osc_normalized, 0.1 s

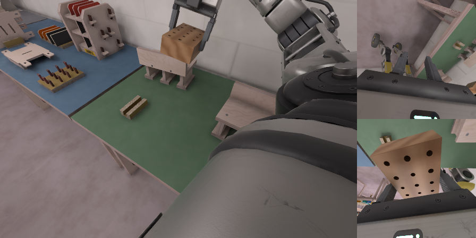R 402 -407 339, 3 40 -92, -92 -34 -18, 90. L 452 280 203, 2 -51 -86, 40 -78 48, 42. Base. Head -46 50. Camera 94 -56 535, 45 -46 -77, -72 -70 0

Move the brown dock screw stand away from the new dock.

[-0.074, -0.123, -0.035, -0.003, -0.042, 0.061, -0.44, 0.000, 0.000, 0.000, 0.000, 0.000, 0.000, 0.24, 0.000, 0.000, 0.000, 0.000, 0.000]
